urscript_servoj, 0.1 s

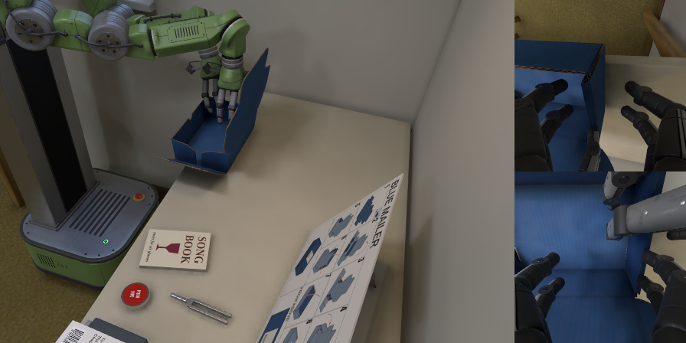R joints -27 27 39 34 40 -120 -22, 580 55 89, 4 0 -100, 1 100 0, 101, tips 19 -58 147, 18 59 146, -18 58 147, -18 -58 147. L joints -4 -21 50 80 42 -105 -54, 521 122 59, 36 -20 -91, 8 98 -18, 70, tips 18 38 147, 18 -48 147, -18 -44 147, -18 37 147. Torso joints 684. Base. Camera 922 -951 802, -18 72 -67, 95 30 6
servoj([-0.4746, 0.4751, 0.6723, 0.5891, 0.6953, -2.1004, -0.3759]) # right
rq_move(51) # right
set_thumb([0.019, -0.058, 0.147]) # right
set_index([0.018, 0.059, 0.146]) # right
set_middle([-0.018, 0.058, 0.147]) # right
set_ring([-0.018, -0.058, 0.147]) # right
servoj([-0.0781, -0.3714, 0.8806, 1.3884, 0.7411, -1.8256, -0.9391]) # left
rq_move(114) # left
set_thumb([0.018, 0.038, 0.147]) # left
set_index([0.018, -0.048, 0.147]) # left
set_middle([-0.018, -0.044, 0.147]) # left
set_ring([-0.018, 0.037, 0.147]) # left
set_torso([0.684])
set_base([0.000, 0.000, 0.0000])

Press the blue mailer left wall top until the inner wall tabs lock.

servoj([-0.5018, 0.4943, 0.6115, 0.5678, 0.6006, -2.0808, -0.3731]) # right
rq_move(81) # right
set_index([0.018, 0.036, 0.150]) # right
set_middle([-0.018, 0.044, 0.148]) # right
servoj([-0.0216, -0.3674, 0.9519, 1.3520, 0.8985, -1.9583, -0.9092]) # left
rq_move(101) # left
set_thumb([0.018, 0.043, 0.146]) # left
set_index([0.018, -0.049, 0.147]) # left
set_middle([-0.018, -0.045, 0.147]) # left
set_ring([-0.018, 0.043, 0.146]) # left
set_torso([0.683])
